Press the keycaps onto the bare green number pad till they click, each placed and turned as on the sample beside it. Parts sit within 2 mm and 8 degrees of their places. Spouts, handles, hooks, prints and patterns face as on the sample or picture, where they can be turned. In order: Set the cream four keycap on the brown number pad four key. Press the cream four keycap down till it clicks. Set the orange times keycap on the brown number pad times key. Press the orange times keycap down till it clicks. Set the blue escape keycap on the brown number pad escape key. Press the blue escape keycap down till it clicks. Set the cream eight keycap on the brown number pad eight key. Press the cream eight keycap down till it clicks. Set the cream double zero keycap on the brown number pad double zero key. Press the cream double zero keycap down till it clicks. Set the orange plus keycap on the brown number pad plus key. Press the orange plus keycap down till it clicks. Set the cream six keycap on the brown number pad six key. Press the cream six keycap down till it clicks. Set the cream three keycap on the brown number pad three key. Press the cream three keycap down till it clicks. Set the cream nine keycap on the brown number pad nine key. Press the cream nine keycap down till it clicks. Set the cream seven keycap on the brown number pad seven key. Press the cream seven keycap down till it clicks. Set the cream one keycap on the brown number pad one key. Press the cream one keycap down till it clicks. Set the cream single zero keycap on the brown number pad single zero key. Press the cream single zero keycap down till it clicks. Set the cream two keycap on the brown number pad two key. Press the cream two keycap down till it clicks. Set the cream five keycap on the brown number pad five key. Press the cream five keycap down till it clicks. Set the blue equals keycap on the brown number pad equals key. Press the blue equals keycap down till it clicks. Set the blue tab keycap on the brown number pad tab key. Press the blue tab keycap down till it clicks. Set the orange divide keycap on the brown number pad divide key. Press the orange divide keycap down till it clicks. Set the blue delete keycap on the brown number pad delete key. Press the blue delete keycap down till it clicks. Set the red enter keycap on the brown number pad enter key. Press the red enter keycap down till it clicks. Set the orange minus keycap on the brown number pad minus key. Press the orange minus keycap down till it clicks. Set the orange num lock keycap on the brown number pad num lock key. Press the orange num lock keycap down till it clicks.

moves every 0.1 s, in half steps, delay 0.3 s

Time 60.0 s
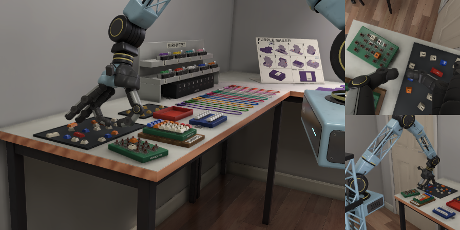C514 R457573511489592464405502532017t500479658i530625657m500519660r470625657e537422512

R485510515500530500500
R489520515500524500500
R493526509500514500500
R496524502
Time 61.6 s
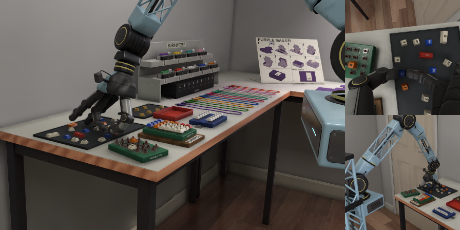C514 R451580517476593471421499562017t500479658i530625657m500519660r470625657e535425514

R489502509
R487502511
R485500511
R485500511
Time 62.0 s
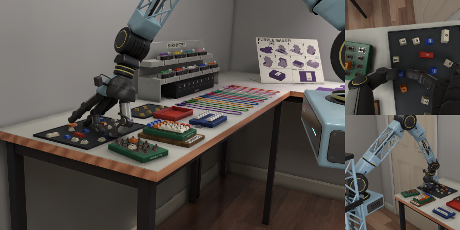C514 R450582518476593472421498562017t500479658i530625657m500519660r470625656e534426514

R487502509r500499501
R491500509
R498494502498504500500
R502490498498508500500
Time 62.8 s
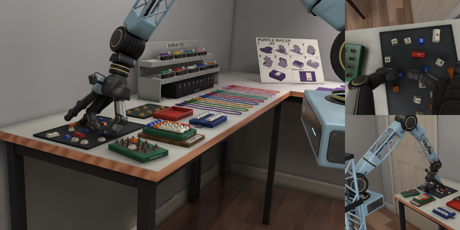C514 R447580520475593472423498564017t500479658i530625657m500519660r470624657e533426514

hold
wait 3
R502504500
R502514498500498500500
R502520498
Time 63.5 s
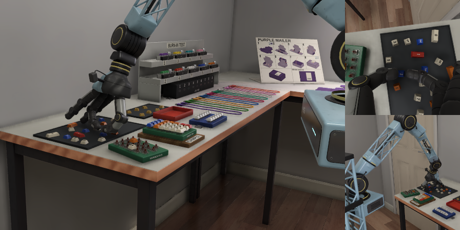C514 R447580520475593472424498564017t500479658i530625657m500519660r470624657e533426514

R500518500500498500500
R500510500
Rr500499501
R498506502
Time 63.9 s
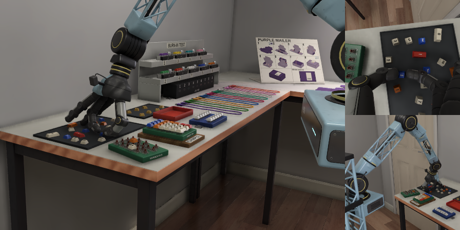C514 R447582520475593472423498564017t500479658i530625657m500519660r470626656e532428515

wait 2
Rt500503501m500496500
Rt500504501m500495500
Rt500504501m500495500
Rt500504500m500495499
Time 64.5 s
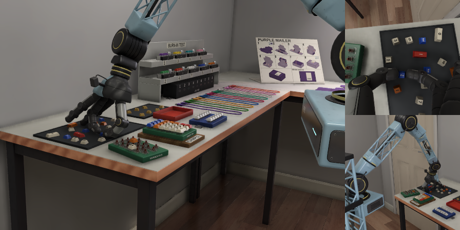C514 R447582520474593473423496563016t500479657i530625657m500518660r470626656e532427515

Rt500499499i500499501m500498498
Rt500500499i500495505m500496498r500496504
Ri500493506r500494505
R500506500r500493506
R500510500i500496503
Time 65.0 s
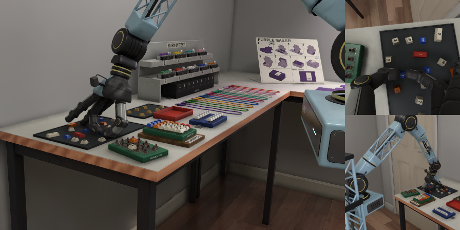C514 R447582520474593473423497563010t500482658i530625657m500516661r470626656e532428515

R500518498t500502499i500495503r500494505
R502524498i500495503
R502530498i500496503
R500532500
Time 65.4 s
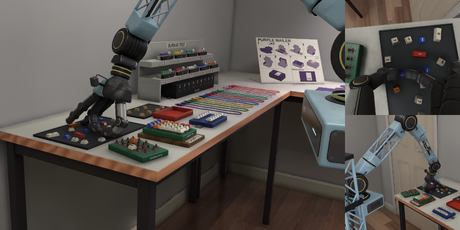C514 R447582521473593474423495563010t500481658i530618663m500514660r470623658e533427515

R500532500
R500530500
R502526500
R502522500
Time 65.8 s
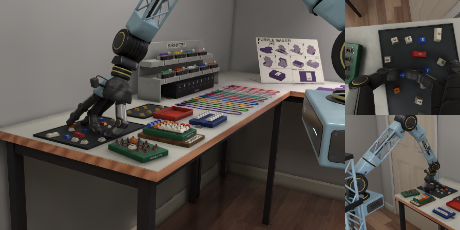C514 R447583520473593476423494564011t500481656i530613666m500515659r470623658e532427515

R502520498
R502516498
R500514498
R500510500
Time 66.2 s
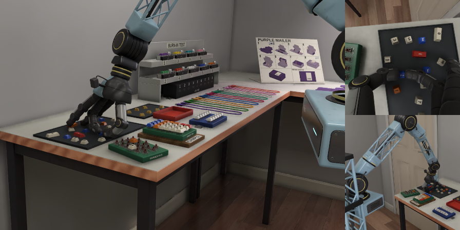C514 R447583520473593476423494564011t500481656i530612667m500515660r470623658e532427514

R502508498
R502504498
R502502498
R502500498
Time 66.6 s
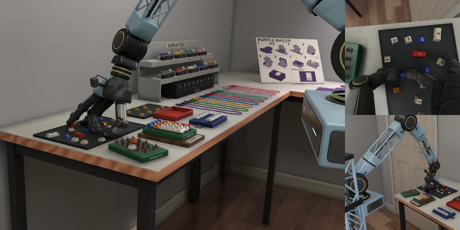C514 R447583521473593475423494564011t500481657i530612667m500515660r470622659e533427514

R502496496
R502492496
R502486498
R500484498
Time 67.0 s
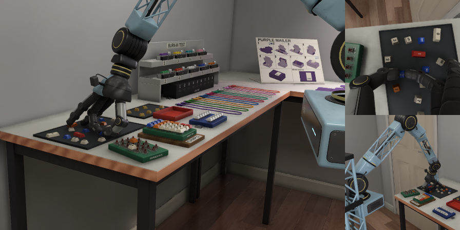C514 R447582521474593474423496563010t500481657i530612667m500515660r470621660e533427514

R500486500
R500492500
R500496500
hold
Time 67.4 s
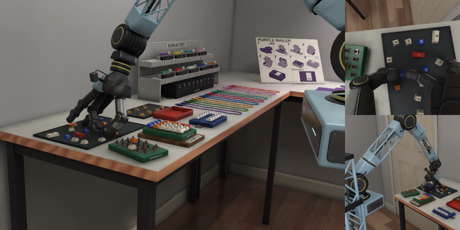C514 R447579520475593472423498563010t500481657i530612667m500515660r470614666e534426513

hold
hold
R502484506500504500500i500499501
R507468512500510498500
R514468525500520498500
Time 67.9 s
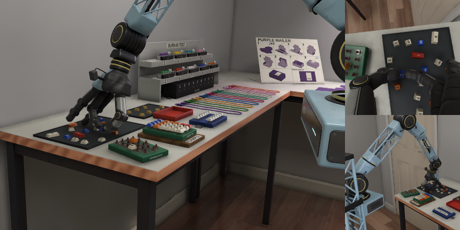C514 R447578520475593472423498563010t500481657i530612667m500515660r470613666e534425513

R519482535500530500500
R521496543498536500500
R523498540498536498500
R521502541500536498500
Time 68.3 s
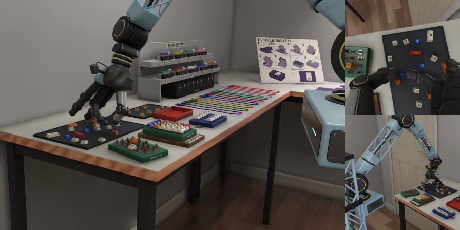C514 R449573523473593474429499571010t500481657i530611668m500515660r470613666e537421511

R521502541500536500500
R521500541500538500500
R521500543500536500500
R521502541500536498500t500502499r500503498
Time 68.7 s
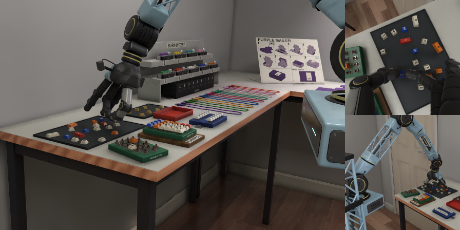C514 R452573531469593480447500585010t500481657i530611668m500515660r470613666e540419511

R523504540498536498500
R519512535498532500500
R516522529500526500500
R509526519500516500500
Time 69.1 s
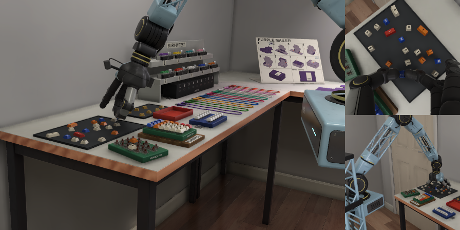C514 R457573541464593490474501597010t500481657i530611668m500515660r470614666e542417510

R502524506
R500516502
hold
hold
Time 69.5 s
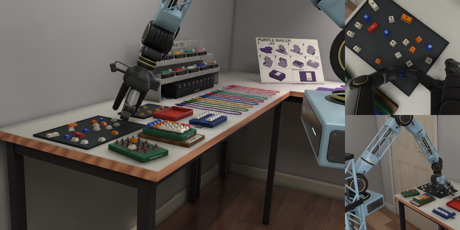C514 R460577546463593494490502599010t500481657i530611668m500515660r470616665e542419512

hold
R500504500504500500500
R500508498506500498500
R500516498510500497500
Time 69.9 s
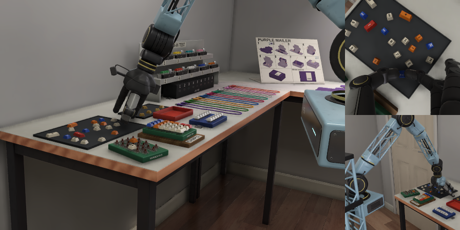C514 R460579546463593494490502599010t500481657i530611668m500515660r470616665e542420514

R500518498512500495500
R500516498510502497500
R500508498
R502504500502500500500
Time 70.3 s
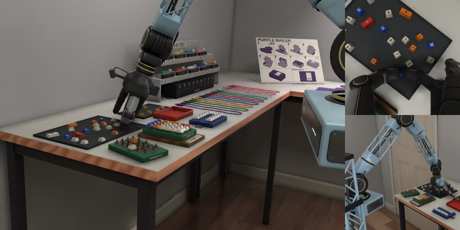C514 R460581546464593499490497599010t500481657i530611668m500515660r470616665e540420512

hold
hold
hold
Rm500498499r500502499
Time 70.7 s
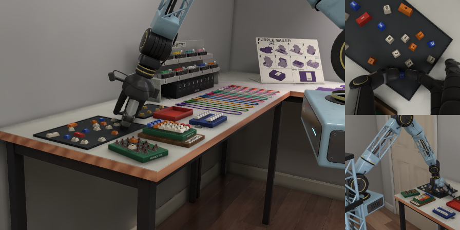C514 R460582546465594503490493599010t500481657i530611668m500515660r470617664e537421510

Rt500501500m500499500r500500499
Rt500499500m500501500r500499500
Rr500503498
Rt500498500m500501500r500500501
Rt500498500m500502500
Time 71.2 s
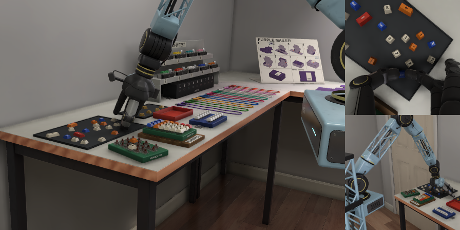C514 R460582546465594503490493599010t500482657i530611668m500515661r470617663e537421510

Rt500496500m500503500
Rt500497500
Rr500498502
hold
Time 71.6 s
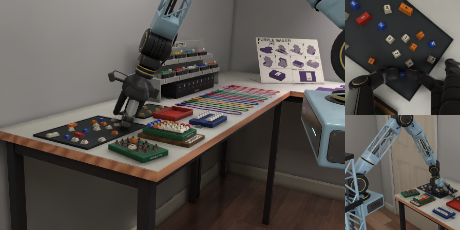C514 R460582546465594503490494599014t500480657i530611668m500517661r470618663e537421510

hold
R500496498t500501500
R500492498
R500484500
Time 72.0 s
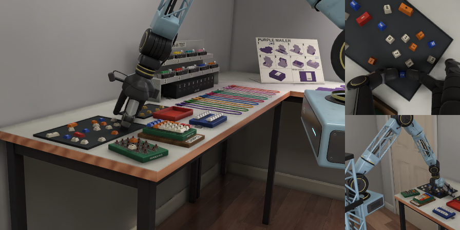C514 R460582546465594503490493599018t500478657i530611668m500519661r470617664e537421510

R500478502i500502498m500501500r500503498
R500480502t500500501i500508494r500507495
R500488500i500510492m500501499
R500496500i500509493r500506495
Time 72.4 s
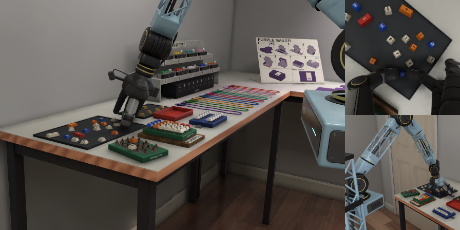C514 R460580546465594503490494599017t500478657i530611668m500519661r470614666e538419508

Ri500506495r500505495
Ri500504497
Rr500504496
Ri500501499r500503497
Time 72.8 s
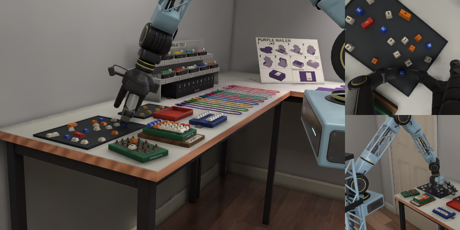C514 R460578546465594503490494599018t500478658i530622660m500520660r470621660e539418507

Rr500503497
hold
Ri500502498r500503497
R500498500r500503497
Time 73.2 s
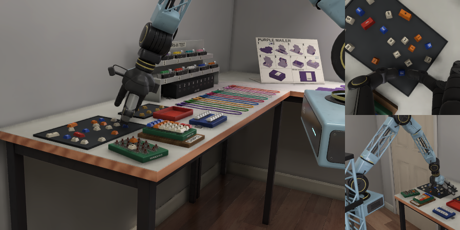C514 R460578546465594503490494599018t500478658i530623658m500520660r470620661e538418507

R500488500500494500500r500503497
R500480500500486500500i500503497r500504497
R500482500498474500500r500505496
R500490502498466500500r500506495
R500498502498462500500r500505496
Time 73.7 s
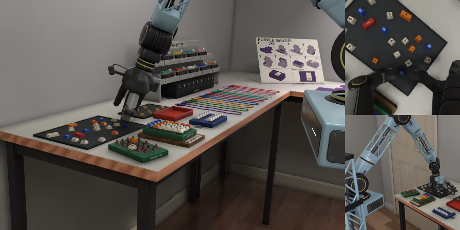C514 R460577546465594502487494599018t500478658i530622659m500520660r470616664e539418507

R500498500498460500500r500504496
R500500498498460500500r500503497
R500500500498460500500
R500500500498460500500
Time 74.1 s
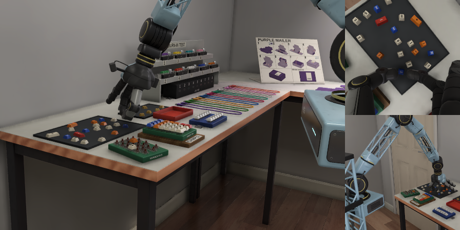C514 R460575546466594491461494592018t500478658i530622659m500520660r470623659e543419513

R500498500498460500500
R502500500498462500500
R500500500498462500500
R500498500498462500500
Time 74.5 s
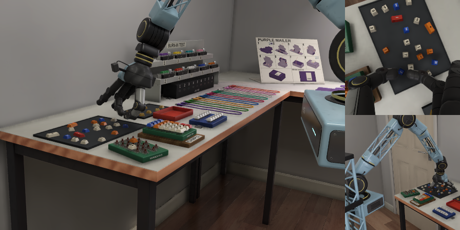C514 R460575546470594481436495577018t500478658i530622659m500520660r470625657e544422518

R500498500498460498500
R500500500500460498500
R500500500500462500500
R502500500498462500500
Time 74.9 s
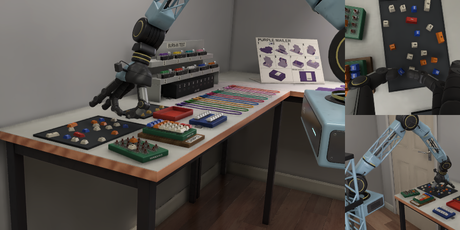C514 R460574545476593474420496559018t500478658i530622659m500520660r470625657e544424522

R500498500498460500500
R500500500498460498500
R500500498500462498500
R500500500500462498500
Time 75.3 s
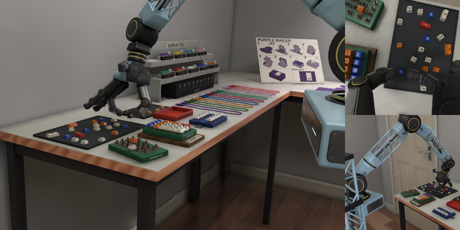C514 R461574545485593468406497535018t500478658i530622659m500520660r470625657e542428525

R500498500500460498500
R500500500500460498500
R500500500498462500500
R502498500498462500500
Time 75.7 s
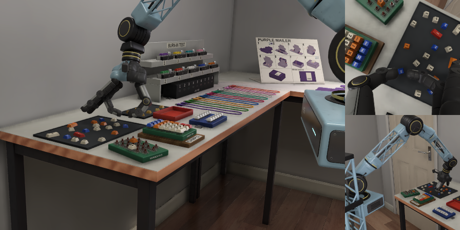C514 R461574545495593465400497507018t500478658i530622659m500520660r470625657e540432527

R502498500500460498500
R500500498500460498500
R498500500500462498500
R500500502500462498500
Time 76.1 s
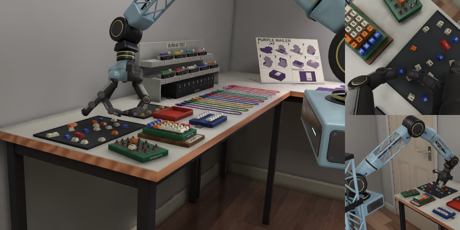C514 R462574545505593464402498479018t500478658i530622659m500520660r470625657e537435529

R500500500500460498500
R502500498500460498500
R500498500502460500500
R500498500502462500500
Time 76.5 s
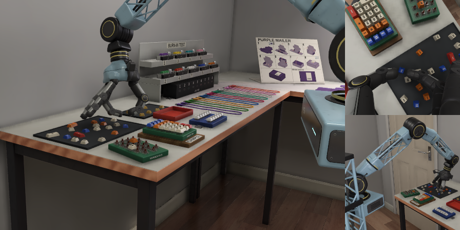C514 R462574545518593468414499449018t500478658i530622659m500520660r470625657e533439529

R500500500500462498500
R502500500500460498500
R500500500502460498500
R500498498502460500500
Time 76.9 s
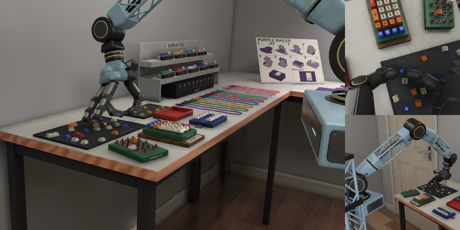C514 R462574545525593474429499430018t500478658i530622659m500520660r470625657e531440528

R500500500500462500500
R500500500500462498500
R500500500502462498500
R500500500502460500500
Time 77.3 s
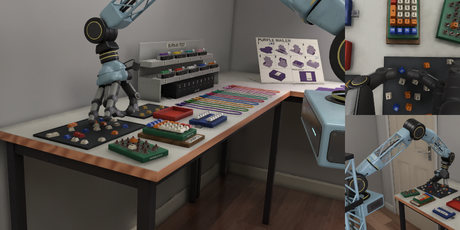C514 R462574545532593482452500412018t500478658i530622659m500520660r470625657e528442526

R502498502502460500500
R500498500502460500500
R500500498502462498500
R500504500500466500500
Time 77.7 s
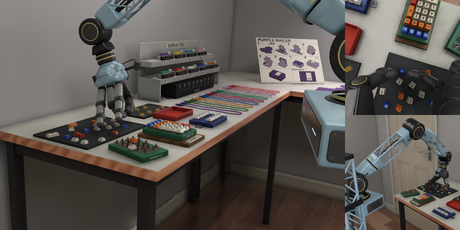C514 R463574546536593493478501402018t500478658i530622659m500520660r470625657e527441524

R500510502500472500500
R502518502502482500500
R500524498502490500500
R500516500
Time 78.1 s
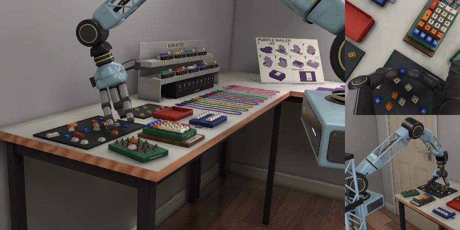C514 R462574546537593502504501400018t500478658i530622659m500520660r470625657e526440522

hold
hold
hold
hold
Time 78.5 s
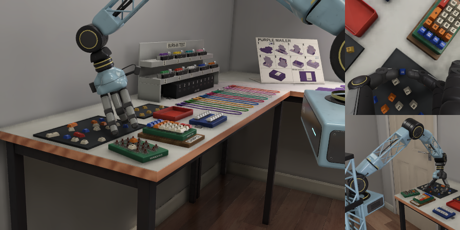C514 R463578546537593506511502401018t500478658i530622659m500520660r470625657e525441522

R502504500500498500500
R504510498500494500500
R504520498498492500500
R502528498498492500500
R502524500
R502514498
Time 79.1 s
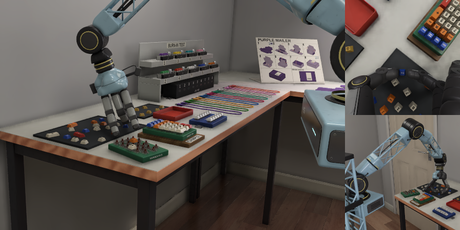C514 R463580546537593507514502401018t500478658i530622659m500520660r470625657e524442522

hold
Rr500498502
hold
hold
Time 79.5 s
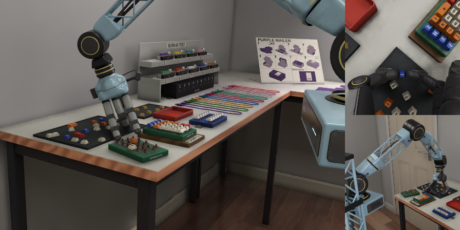C514 R463583546537593506516500401018t500478657i530622659m500520660r470626655e524443523

Rt500503500i500502498m500497500
Rt500504500m500495500r500499501
hold
Rt500503501m500496501
Rt500498500m500500501
Rt500499500i500502498m500498499r500496504
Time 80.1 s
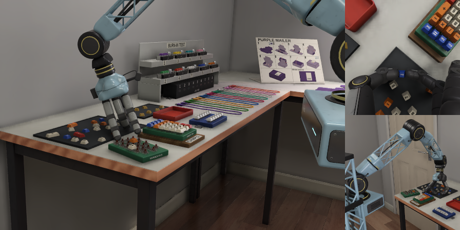C514 R463583546536593505515500401014t500480657i530621660m500517660r470626656e524443524

Ri500499500r500493506
Rt500501500i500498501m500497499
R500508500i500499501r500493506
R500514502m500498499r500493506
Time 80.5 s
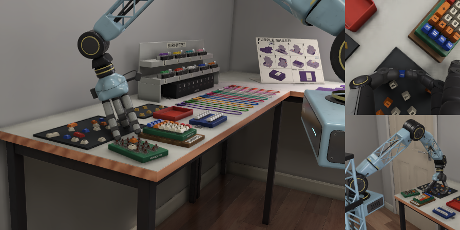C514 R463583546536593506516500401011t500481657i530620661m500515660r470626656e524443524

R502520502
R502528500i500501499
R502530500
R500528500506500498500
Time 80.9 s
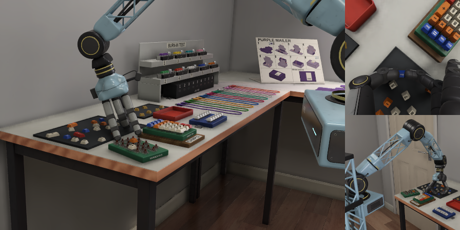C514 R463583546536593505516499401011t500481657i530616664m500515660r470625656e524444524

Ri500498501r500493506
R500524500
R500520500i500497502
R500516500i500496503
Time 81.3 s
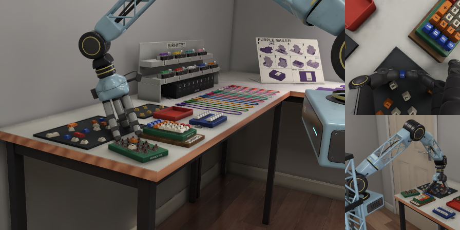C514 R463583546536593505516499401012t500481655i530617664m500516658r470626655e524444524

R500514500
R500510500
R500508500
R500506500
R500502500
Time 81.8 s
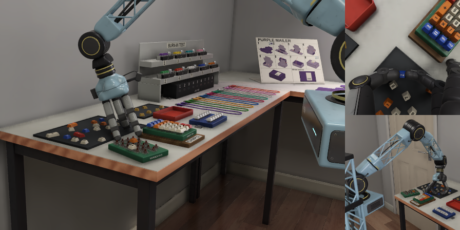C514 R463583546536593505516499401011t500481656i530612667m500516659r470626655e524444524

R502500500r500493506
R502496502t500501500r500493506
R500494502r500493506
R500488502t500502499r500493506
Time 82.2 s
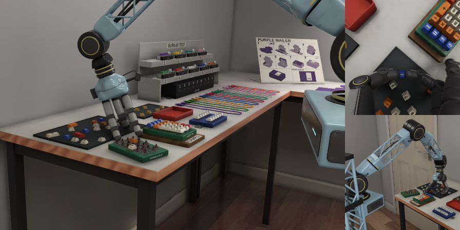C514 R463583546536593505516499401011t500481657i530611668m500515659r470626656e524444524

R500482500r500492506
R502482500r500492506
R500486500r500493505
R500492500
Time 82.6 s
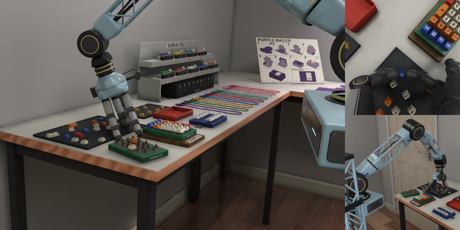C514 R463581546537593506516501401011t500481657i530611668m500515659r470620661e524442522

hold
hold
hold
R499490490500506500500
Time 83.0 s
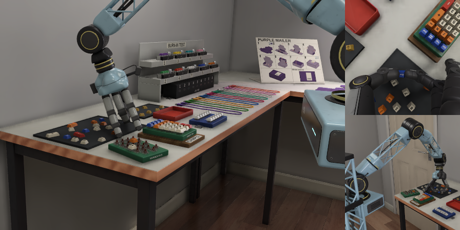C514 R463578546537593507516501401011t500481657i530611668m500515660r470613666e525441522

R500480476500512500500
R501478454500522500500r500499501
R499486436500530500500
R499492428500534500500
R501494428498534500500
